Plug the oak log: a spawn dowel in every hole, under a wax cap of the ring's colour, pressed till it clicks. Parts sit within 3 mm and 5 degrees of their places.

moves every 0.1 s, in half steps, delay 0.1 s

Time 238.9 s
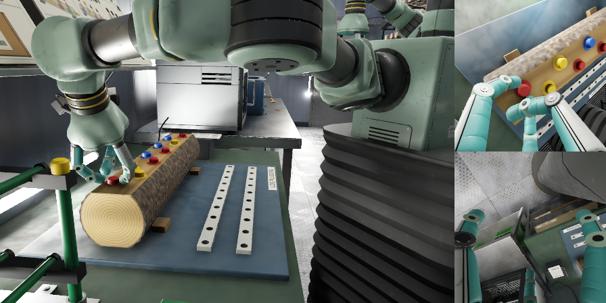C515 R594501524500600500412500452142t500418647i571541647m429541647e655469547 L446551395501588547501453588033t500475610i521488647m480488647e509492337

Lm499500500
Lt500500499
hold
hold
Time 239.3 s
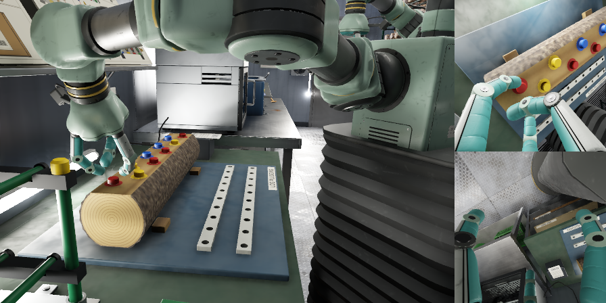C515 R594501524500600500412500452142t500418647i571541647m429541647e655469547 L446548395501588547501453588034t500475611i521488647m479488647e510490337

L502488499
L502478499t500500501
L503474498
L503480498
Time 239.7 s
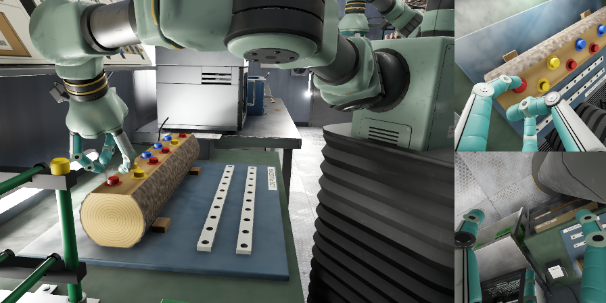C515 R594501524500600500412500452142t500418647i571541647m429541647e655469547 L446546395501588547501453588034t500475611i521488647m479488647e510490338

Lt500500499
hold
hold
Lt500500501
L502498499496500500500t500519529i495503500m505503500
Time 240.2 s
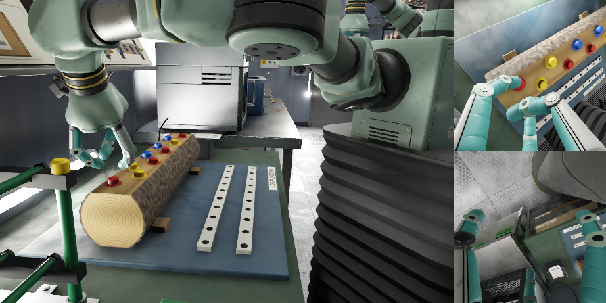C515 R594501524500600500412500452142t500418647i571541647m429541647e655469547 L446544395501588547501453588034t500475610i521488647m479488647e510489338

L502500499486500499500t500530536
L503502501474500499500t500527531
L503504501462500499500t500516513i495503500m505503500
L503504501454500501500i495503500m505503500
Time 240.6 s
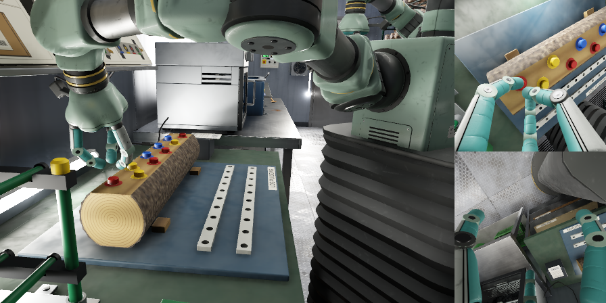C515 R594501524500600500412500452142t500418647i571541647m429541647e655469547 L446545394501591542501458591011t500499643i517490647m483490647e509487339

L502504499451500504500i495503500m505503500
L503506501451502504500i495503500m505503500
L504510500455502503500i495503500m505503500
L504512500462500502500i495503500m505503500
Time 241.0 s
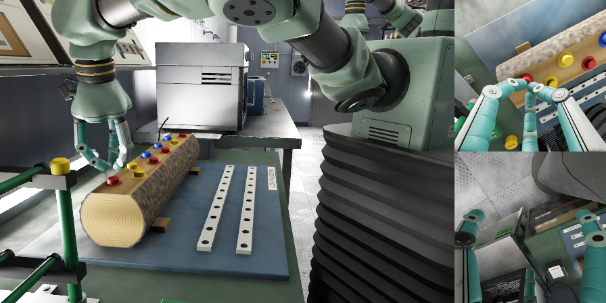C515 R594501524500600500412500452142t500418647i571541647m429541647e655469547 L446547394501599514502486599004t500504647i511493647m489493647e503477347

Li494503499m506503499
Li494504499m506504499
Lt500497498i495503497m505503497
Lt500495497i494503496m506503496
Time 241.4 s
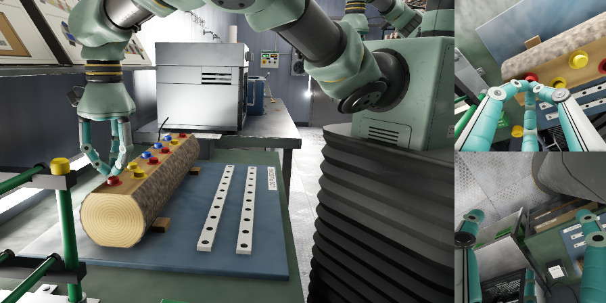C515 R594501524500600500412500452142t500418647i571541647m429541647e655469547 L446548393500600500501500600000t500506647i508495648m492495648e500475351

Li494503496m506503496
hold
L503504501t500496498
L502514503
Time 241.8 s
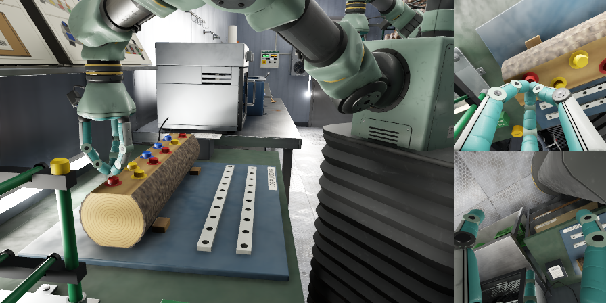C515 R594501524500600500412500452142t500418647i571541647m429541647e655469547 L446548393500600500501500600000t500505647i508495647m492495647e500475351

L504524502
L503528501i495503497m505503497
L502522499
Lt500492496i489506494m511506494
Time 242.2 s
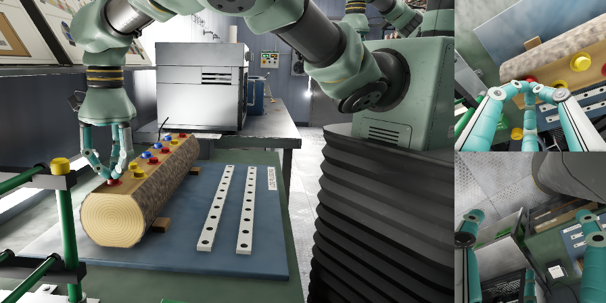C515 R594501524500600500412500452142t500418647i571541647m429541647e655469547 L446551394499600501501499600000t500505646i507495646m493495646e500476351

Lt500484490i480512486m520512486
L503518498499502498500t500479486i473516479m526516479
hold
Li475516480m525516480
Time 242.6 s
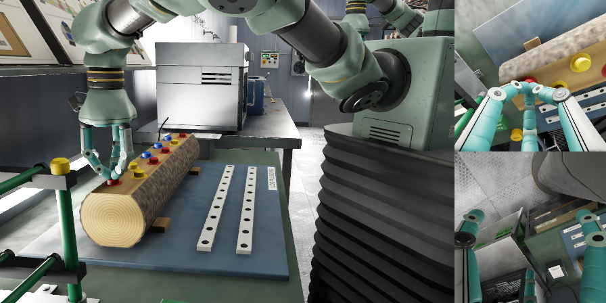C515 R594501524500600500412500452142t500418647i571541647m429541647e654469547 L446551394499600501502499600000t500503646i506495646m494495646e500476351

L502512496499500498500e495512499
L502496496
L508482502499502498500
L524476521499508498500
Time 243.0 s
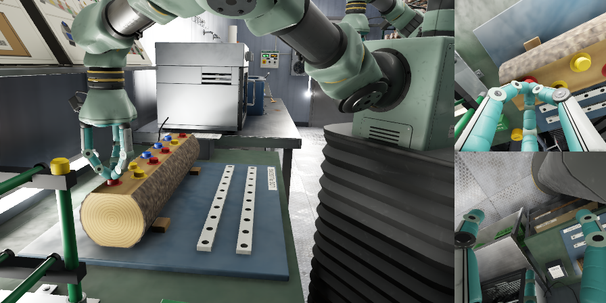C515 R594501524500600500412500452142t500418647i571541647m429541647e654469547 L446551394500600500502500600000t500504646i506495646m494495646e500477350

L542476540500514500500
L557484557500518500500
L557498557500518500500
L540510539
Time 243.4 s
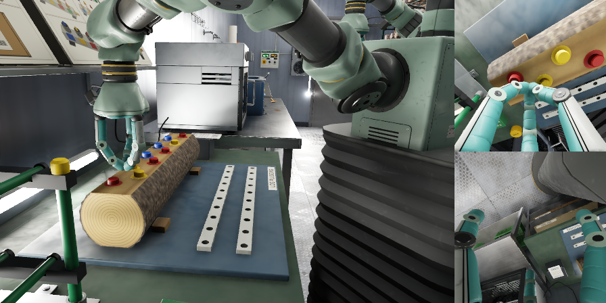C515 R594501524500600500412500452142t500418647i571541647m429541647e655469547 L452548400500600500509500600000t500504646i506495646m494495646e500475351

L521520520
L508526505500502500500
L502526499t500483490i480513485m521513485
L503522498t500488493i485510490m515510490
